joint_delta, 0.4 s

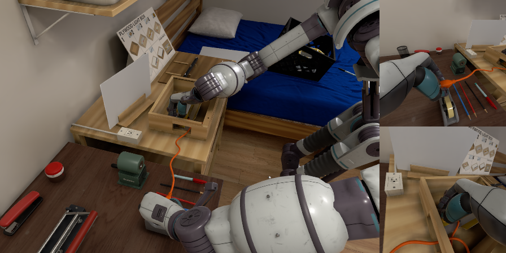R joints 67 -2 -69 90 1 -109 106, 662 232 37, 13 16 -98, 78 -63 0, 3, tips 27 51 151, 34 73 155, 9 74 155. L joints 65 96 -76 87 165 -34 -50, 543 663 92, 7 -53 -84, -100 -4 -6, 10, tips 22 -35 153, 24 -75 155, 9 -56 78. Torso joints 477. Base. Camera 379 1038 764, 20 -72 -66, -95 -30 4

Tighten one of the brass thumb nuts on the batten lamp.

R533506481512540483521514t493488503i500500500m500500500 L501500501499500498500490t503477493i503522492m500500501 B500500500
